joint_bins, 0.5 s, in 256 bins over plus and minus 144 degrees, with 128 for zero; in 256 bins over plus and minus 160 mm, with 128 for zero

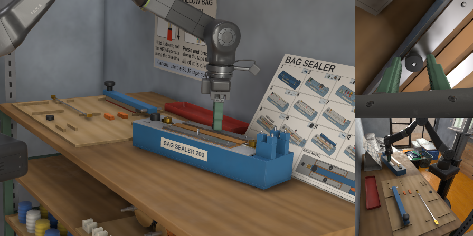R joints 33 55 61 0 63 -164, 549 -399 98, 0 0 -100, -75 -66 0, 35. Torso joints 523. Base. Camera -607 -1275 461, 73 64 -24, 67 -75 4

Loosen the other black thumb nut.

128 128 128 128 128 179 81 128 128 128 128
